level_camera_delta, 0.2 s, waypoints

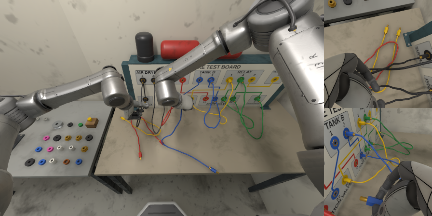R 97 479 470, -14 83 54, 99 16 0, 1, tips 18 40 121, 19 64 123, 7 48 68, -11 47 60. L -85 464 417, 70 56 44, 62 -79 2, 7, tips 17 -34 123, 18 -68 124, 7 -47 80, -10 -43 72. Base. Head -1 47. Camera 704, 0 74 68, 100 0 0

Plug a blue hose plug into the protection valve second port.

R509545531499500502499t510518493i504481490m500500500r500500500 L500500500500500500501t500501499i500500500m500500500r500500500 B500500500
